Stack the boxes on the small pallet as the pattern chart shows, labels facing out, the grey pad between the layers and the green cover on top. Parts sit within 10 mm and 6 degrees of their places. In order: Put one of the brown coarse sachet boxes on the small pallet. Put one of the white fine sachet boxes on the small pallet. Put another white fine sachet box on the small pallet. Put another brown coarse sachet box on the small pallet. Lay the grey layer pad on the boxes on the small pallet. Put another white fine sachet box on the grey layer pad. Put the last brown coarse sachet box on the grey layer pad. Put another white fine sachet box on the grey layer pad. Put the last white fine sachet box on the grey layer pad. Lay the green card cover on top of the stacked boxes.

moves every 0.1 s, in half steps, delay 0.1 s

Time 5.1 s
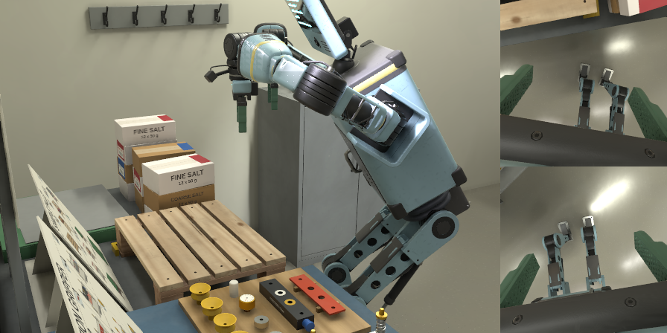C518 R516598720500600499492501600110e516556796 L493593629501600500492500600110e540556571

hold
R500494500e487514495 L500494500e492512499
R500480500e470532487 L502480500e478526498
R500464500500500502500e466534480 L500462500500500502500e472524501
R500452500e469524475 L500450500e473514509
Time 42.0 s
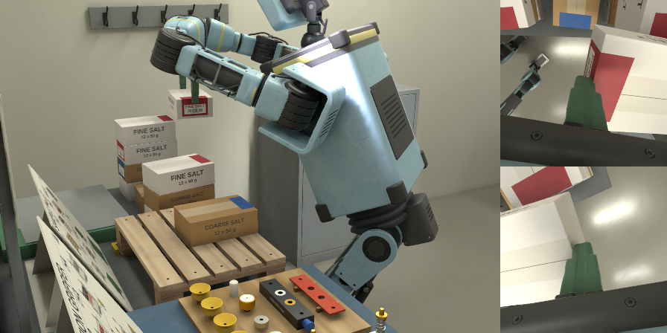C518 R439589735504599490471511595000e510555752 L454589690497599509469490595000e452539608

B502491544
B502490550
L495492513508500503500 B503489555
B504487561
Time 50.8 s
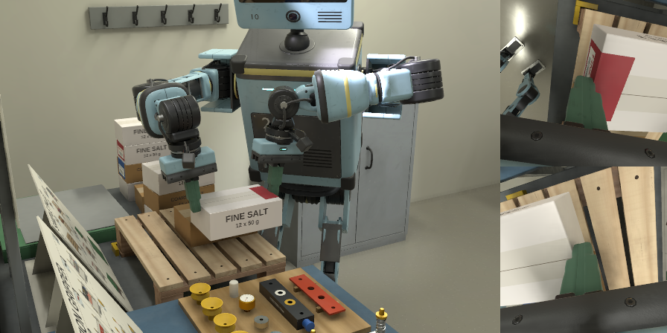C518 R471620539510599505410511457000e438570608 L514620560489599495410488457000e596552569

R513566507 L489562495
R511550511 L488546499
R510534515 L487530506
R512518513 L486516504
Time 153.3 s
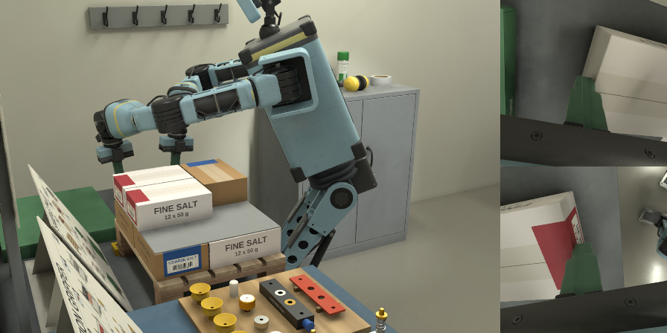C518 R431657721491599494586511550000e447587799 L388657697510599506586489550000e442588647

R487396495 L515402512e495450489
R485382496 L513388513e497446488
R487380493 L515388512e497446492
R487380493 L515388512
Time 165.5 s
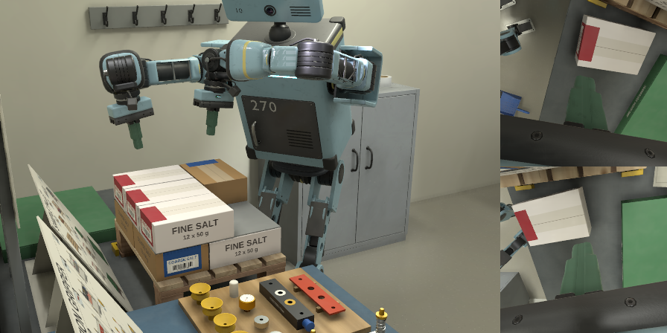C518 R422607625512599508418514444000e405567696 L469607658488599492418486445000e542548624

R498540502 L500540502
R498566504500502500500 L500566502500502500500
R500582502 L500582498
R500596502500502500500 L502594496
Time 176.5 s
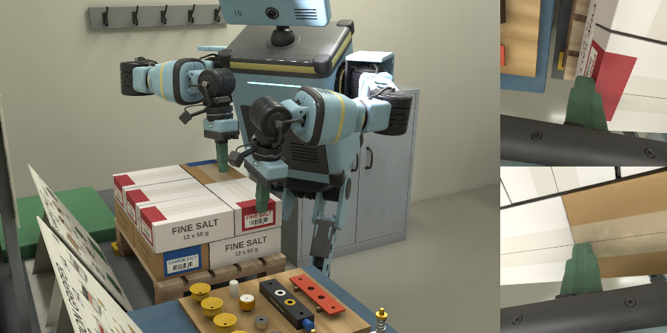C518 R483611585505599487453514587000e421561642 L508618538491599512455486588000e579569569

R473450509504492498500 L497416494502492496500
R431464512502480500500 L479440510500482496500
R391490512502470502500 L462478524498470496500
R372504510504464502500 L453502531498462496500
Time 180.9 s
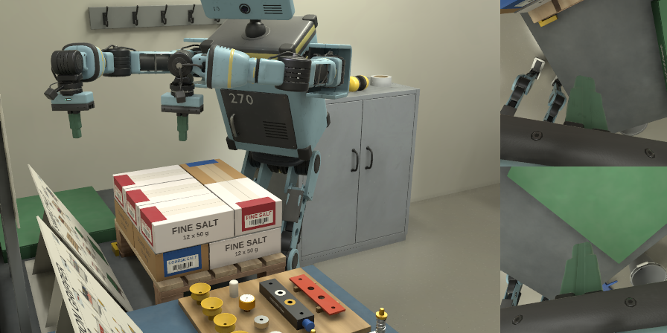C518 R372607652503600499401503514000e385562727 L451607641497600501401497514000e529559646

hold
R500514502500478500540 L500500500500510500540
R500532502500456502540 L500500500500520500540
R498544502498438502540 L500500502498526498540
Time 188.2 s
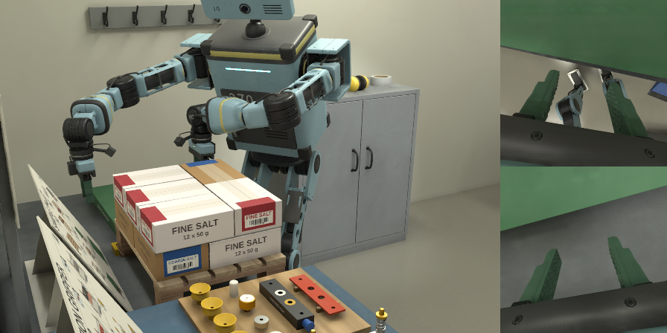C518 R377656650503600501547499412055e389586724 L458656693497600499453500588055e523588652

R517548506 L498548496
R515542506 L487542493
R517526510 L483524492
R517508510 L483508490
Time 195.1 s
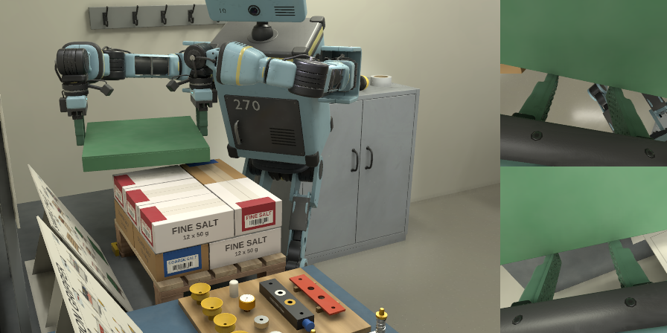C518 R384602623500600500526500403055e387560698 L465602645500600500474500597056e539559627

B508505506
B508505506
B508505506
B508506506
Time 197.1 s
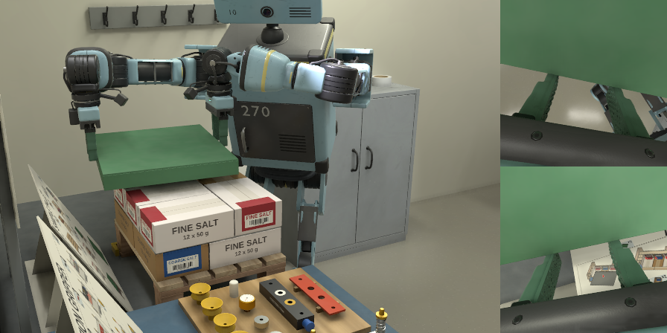C518 R401603589500600500535500406055e397560665 L480602619500600500465500594056e555559609

B507504505
B507504505
B506504505
B506504505
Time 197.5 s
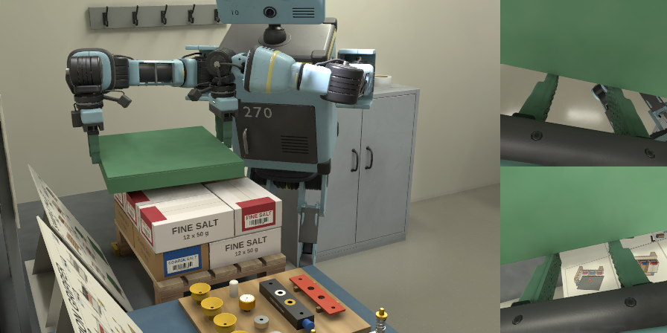C518 R404603584500600500537500407055e399560659 L482602614500600500463500593056e558559606

B506504504
B505504504
B504503504
B504503503
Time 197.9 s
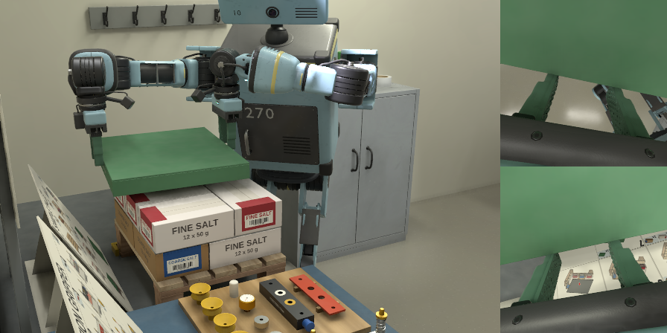C518 R407603579500600500538500407055e401560655 L485602611500600500462500593056e560559604

B504502502
B503502502
B503502502
B502501502
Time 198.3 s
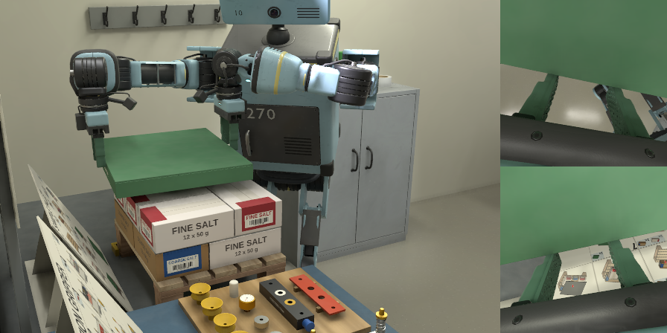C518 R409603577500600500539500408055e402560652 L486602609500600500461500592056e562559602

B501501501
hold
hold
B501500501
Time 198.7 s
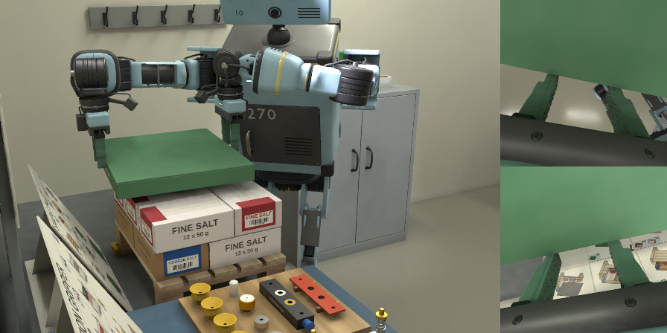C518 R410602576500600500539500408055e402560651 L487602608500600500461500592056e563559601

B502501502
B503502502
B504502503
B505503503
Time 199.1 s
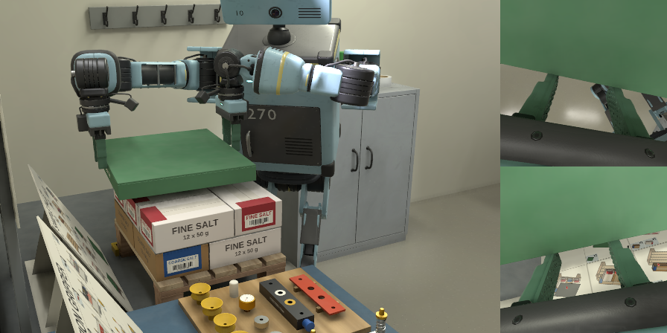C518 R411602574500600500540500408055e403560649 L488602607500600500460500592056e564559600

B506504504
B507504505
B507505506
B507505506
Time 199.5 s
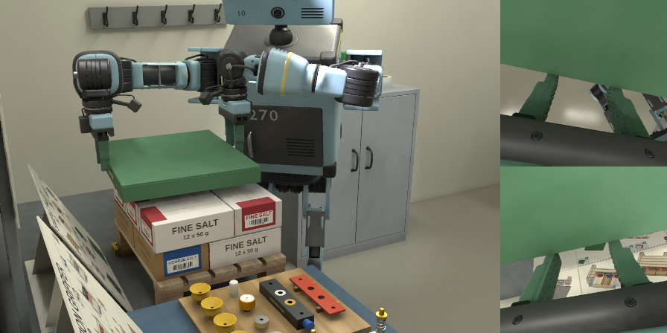C518 R414602570500600500541500409055e404560646 L490602603500600499459500591056e566559599

B508505506
B509506506
B509506506
B509506506
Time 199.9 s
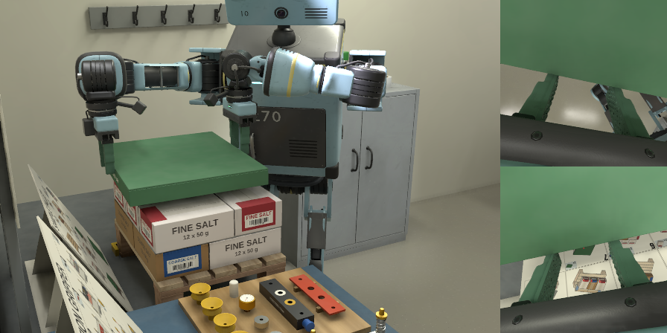C518 R418602564500600500542500409055e407560639 L494602599500600499458500591056e569559595

B508505507
B508505506
B508505506
B508505505
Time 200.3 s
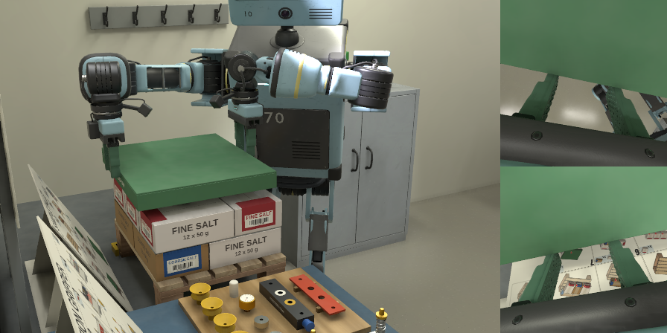C518 R423602557500600500544500410055e411560631 L498602594500600499456500590056e574559591

B507505505
B506504504
B504503504
B504502503
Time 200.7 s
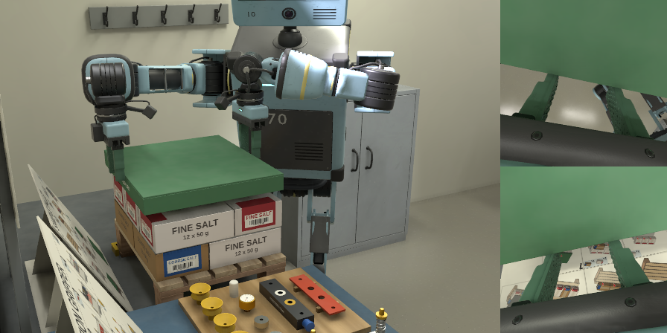C518 R426602553500600500545500411055e413560628 L500602590500600500455500589056e576559589

B503502502
B502501502
hold
hold
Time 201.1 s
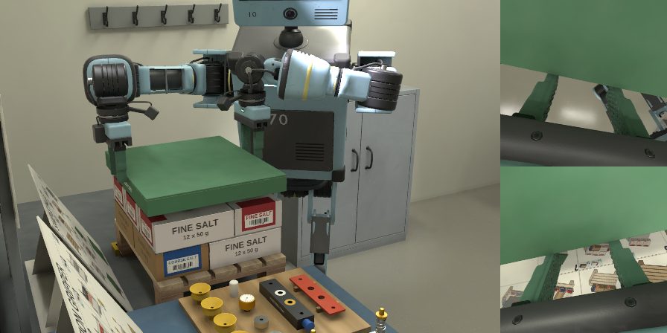C518 R427603551500600500546500411055e414560625 L502602589500600500454500589056e577559588

hold
hold
hold
R523510507 L490508499499498506500
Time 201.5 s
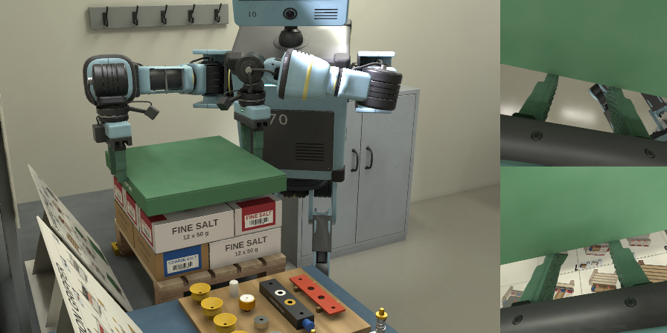C518 R427602551500600500546500411055e414560625 L501602589500600500454500589056e577559588

R525520509 L491520505
R523522507 L488522501
R521518504 L488518497
R521518504 L487516495
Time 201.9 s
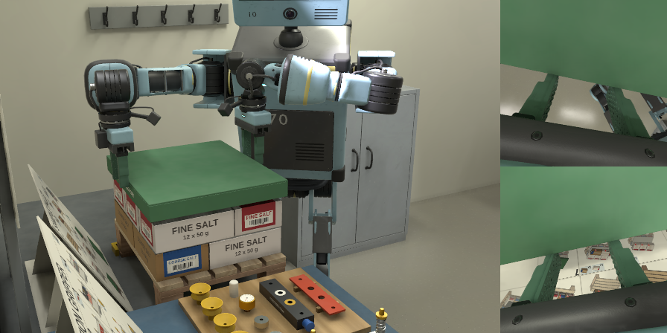C518 R428606552500600501546501411055e413562626 L502606590500600500454500589056e578561588

R521518504502500496500 L487516495
R521524504 L487522495
R521532504 L487530495
R521534504503500494500 L487532493
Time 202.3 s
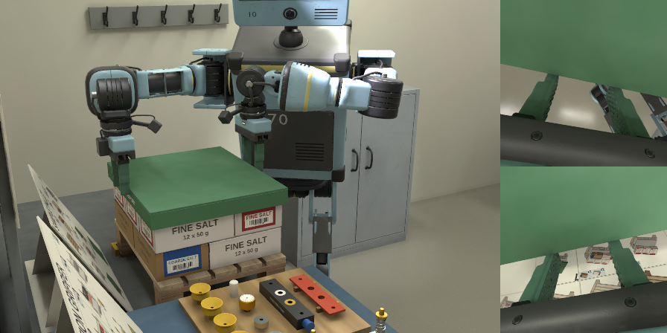C518 R428611552499600500547501412055e412564626 L502611591500600500453500589056e578564588

R518530502 L487528493
R521522504 L487518493
R521514504 L487510495
R521506504 L487504495
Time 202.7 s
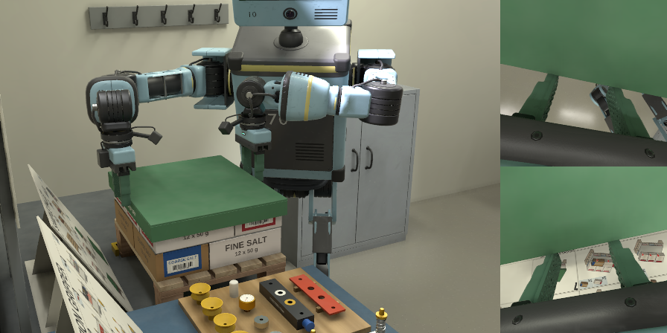C518 R428617551499600501547501412055e412567626 L502617590500600500454500589056e579568588

hold
hold
R512500501 L494498499
R504500498 L502496504
R495492494 L509490505
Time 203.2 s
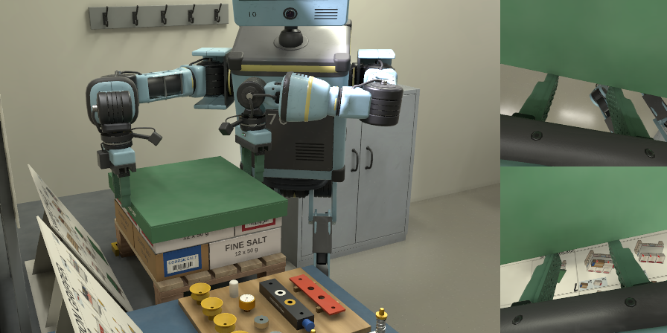C518 R428617551500600501547501412055e412568626 L502618590499600500453500588056e579568587

R489478491 L515478506
R489454493 L513454509
R492436497 L509434507e506458501
R494440499 L506438503
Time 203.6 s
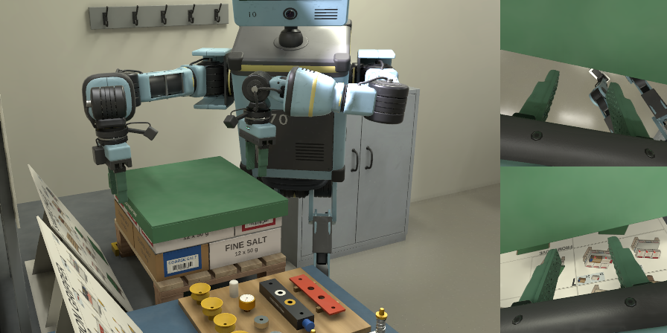C518 R426612550502600502547501412055e414566625 L504612592497600499453500588055e582566587

R496456498 L504456502
R500478498 L502480500
L500494500
hold
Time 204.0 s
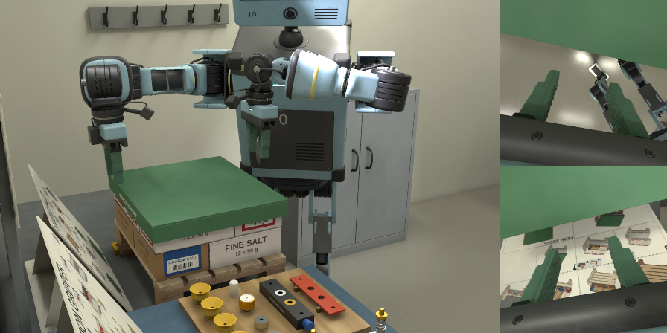C518 R426603549502600502547501412055e415561624 L505602592497600499453500588055e582560587

hold
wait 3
L500500502
hold
hold
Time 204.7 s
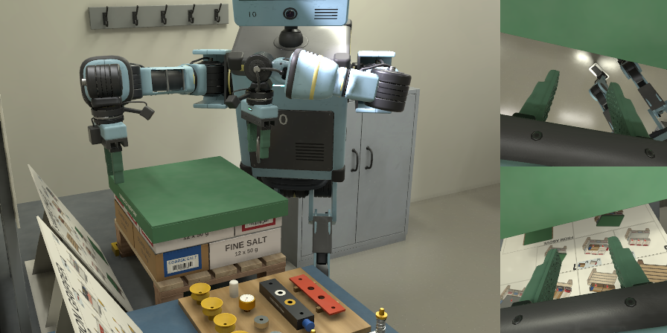C518 R426603549502600502547501412055e415561624 L505602593497600499453500588055e582560588

hold
R508494513498504500540e485492512 L520494502498504500540
R517488528500510498540e474490523 L545488503498510500540
R532478549500518498540 L575480504500518500540
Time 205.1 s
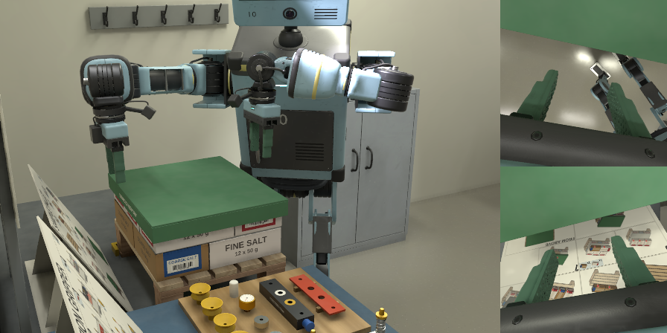C518 R427602551502600501545500411069e414560625 L508601593497600498455500589065e584560587

R544474566500526498534 L599474501500524500538
R551468579502528498500 L611470500500528500500e610482510
R556466586502530496500 L617468499500530500500e615470521
R561466592502530496500 L616466497500532500500e614478529
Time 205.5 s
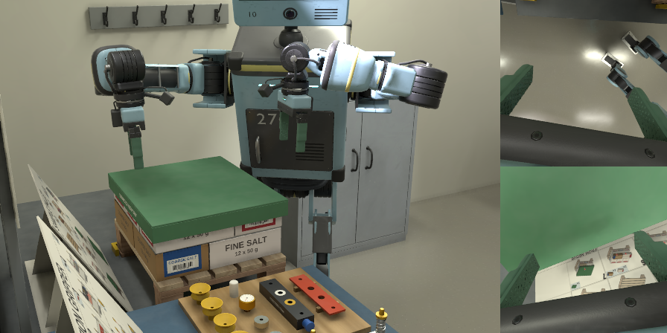C518 R436596566503600500527500404110e406559633 L529596593496600498472501596110e603558588

R563466596502530498500 L616466493500532500500e611492536
R565464595502530498500 L612466489500530498500e608486544
R567466595504530496500 L608468490502530498500e598480551
R567468593502530496500 L597468489502530500500
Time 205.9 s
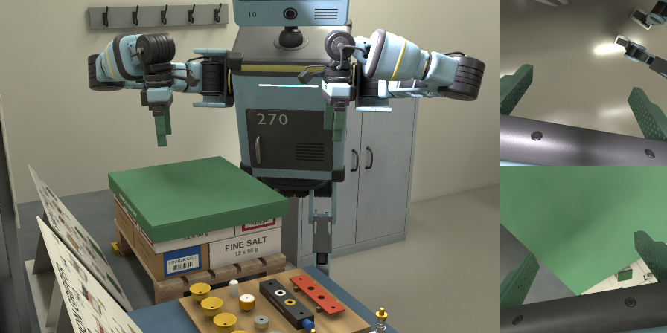C518 R450589586504600499505499400110e399557642 L554588592495600499495501600110e628554596

R562472588502526498500e494474515 L587472488500526500500
R550478567502520498500e501478506 L563480489500518500500
R533484543502512498500e502486502 L541486491500512498500e529494523
R516494520502506498500 L517494494e513490513
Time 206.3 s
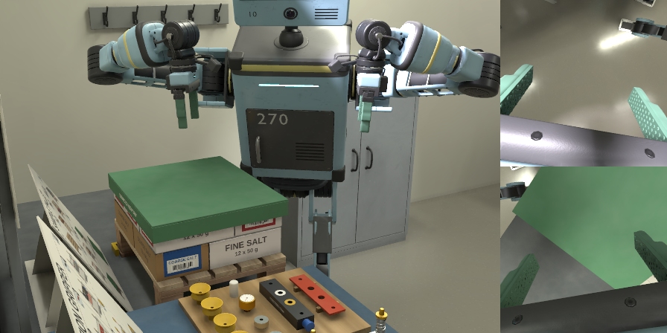C518 R462584603504600498487498401110e398552645 L571583590495600500513501599110e643554605

L504498498
L500500500500500500500
R500500500502500500500
hold
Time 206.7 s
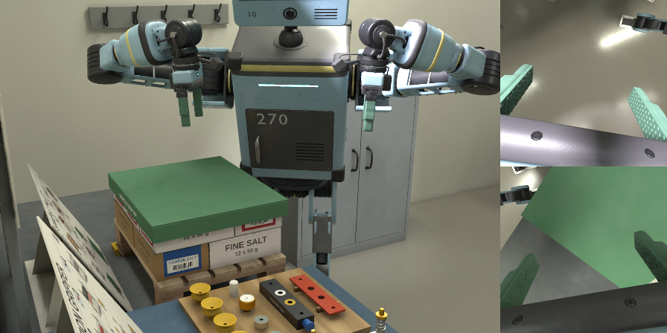C518 R463583604505600498485499401110e398552645 L572582589495600500514501599110e645553607

hold
hold
hold
hold
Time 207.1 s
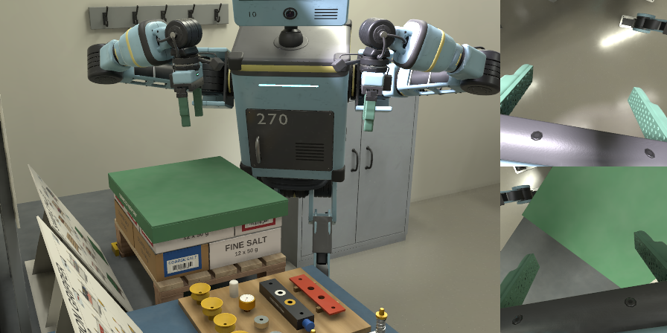C518 R463583605505600499485500401110e398552645 L572582589495600500514501599110e645553607

hold
hold
hold
hold
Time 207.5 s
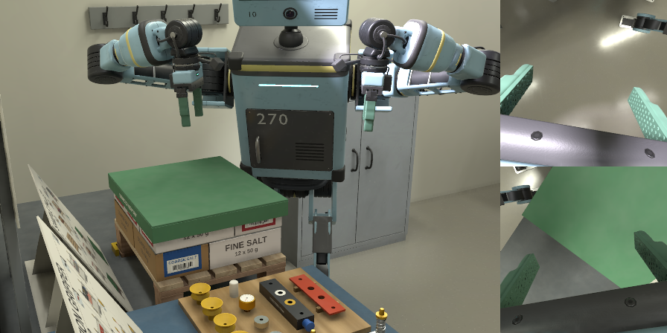C518 R463583605505600499485500401110e398552645 L572582589495600500514501599110e645553607

done
